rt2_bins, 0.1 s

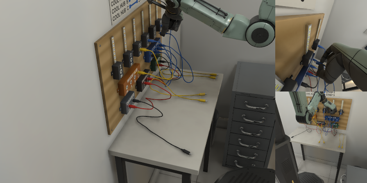R 588 59 286, 29 10 -95, 34 -94 0, 0, tips 23 44 128, 25 68 130, 8 55 75, -14 52 67. Base. Camera -223 1052 780, 61 -59 -53, -72 -69 -6

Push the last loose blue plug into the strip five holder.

0 128 128 128 128 128 128 255 128 128 128 128 128 128 128 128 128 128 128 128 128 128 128
